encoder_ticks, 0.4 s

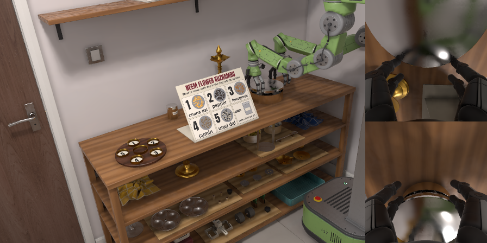R joints -28 33 14 57 132 132 -21, 562 56 90, 0 0 -100, -100 -1 0, 100, tips 18 -58 147, 18 58 146, -18 60 146, -18 -59 147. L joints 9 9 42 57 52 -137 44, 559 273 92, 0 1 -100, -100 -2 0, 103, tips 19 59 146, 18 -60 146, -18 -58 146, -18 58 146. Torso joints 745. Base. Camera -937 1562 883, 79 -42 -45, -50 -86 -9
1731,2419,2213,2701,3544,3551,1810,100,18,-58,147,18,58,146,-18,60,146,-18,-59,147,2147,2152,2522,2695,2635,487,2551,103,19,59,146,18,-60,146,-18,-58,146,-18,58,146,745,0,0,2048

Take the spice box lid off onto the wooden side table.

1747,2393,2232,2720,3535,3571,1780,100,18,-58,147,18,58,146,-18,53,147,-18,-56,147,2124,2140,2534,2697,2639,486,2572,88,19,56,147,18,-53,148,-18,-58,147,-18,58,147,745,0,0,2048
